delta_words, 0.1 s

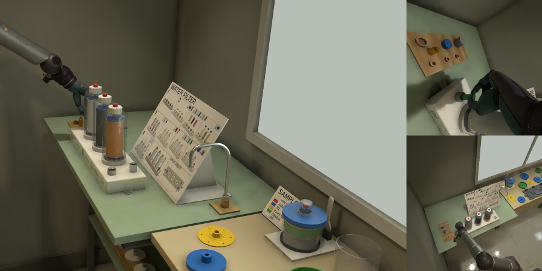R -377 642 1832, 31 91 -29, 68 0 73, 3, tips 15 33 124, 16 58 125, 6 45 63, -10 43 56, -22 42 50. Base. Camera 744, 3 35 94, 100 -8 0

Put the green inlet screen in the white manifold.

R down 5 close 3t501510497i502490497m500500500r500499501l500500500 B500500500
